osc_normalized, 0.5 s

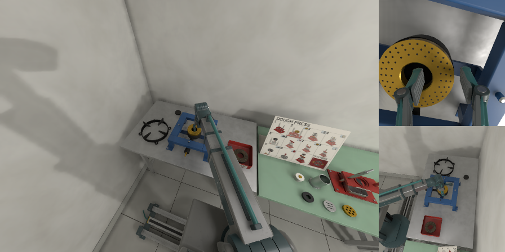R 607 319 115, 12 3 -99, 27 -96 1, 52. Base. Camera 28 195 837, 62 21 -76, 33 -95 0

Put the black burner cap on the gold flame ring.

[0.304, 0.398, 0.184, 0.043, -0.225, -0.058, -0.62, 0.000, 0.000, 0.000]
